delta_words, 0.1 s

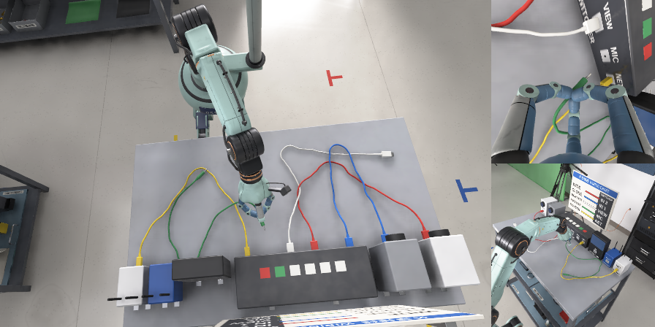R -17 879 200, 11 85 -51, -74 -27 -62, 1, tips 0 -9 133, 5 3 129, -8 7 134. Base. Camera 948, -6 92 39, 100 7 0

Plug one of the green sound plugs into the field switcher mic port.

R right 14 down 23 near 30 tipnear 3 cw 6 tipright 1 close 1t500509494i493496495m512491490 B500500500
